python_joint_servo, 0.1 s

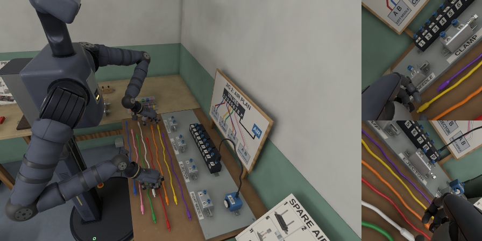R joints -36 26 -8 134 -10 -57 22, 317 -265 43, 9 -21 -97, 99 9 7, 11, tips 17 29 106, 18 65 108, 6 43 74, -10 40 66, -21 39 59. L joints 73 33 -128 133 13 -95 120, 350 144 76, 4 14 -99, -100 -6 -5, 10, tips 17 -29 107, 18 -65 107, 7 -43 74, -10 -40 66, -21 -39 59. Torso joints 786. Base. Camera 304 -762 843, 19 75 -63, 98 -21 4
right.servo_j([-0.632, 0.458, -0.142, 2.335, -0.176, -1.003, 0.378])
right.gripper.move(0.011)
right.move_thumb(0.017, 0.029, 0.106)
right.move_index(0.018, 0.065, 0.108)
right.move_middle(0.006, 0.043, 0.074)
right.move_ring(-0.010, 0.040, 0.066)
right.move_little(-0.021, 0.039, 0.059)
left.servo_j([1.272, 0.576, -2.238, 2.315, 0.226, -1.658, 2.088])
left.gripper.move(0.010)
left.move_thumb(0.017, -0.029, 0.107)
left.move_index(0.018, -0.065, 0.107)
left.move_middle(0.007, -0.043, 0.074)
left.move_ring(-0.010, -0.040, 0.066)
left.move_little(-0.021, -0.039, 0.059)
torso.move(0.786)
base.move(0.000, 0.000, 0.000)

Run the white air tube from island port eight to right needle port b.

right.servo_j([-0.631, 0.455, -0.145, 2.337, -0.180, -1.006, 0.377])
right.move_thumb(0.017, 0.028, 0.107)
left.servo_j([1.175, 0.615, -2.284, 2.340, 0.143, -1.803, 2.053])
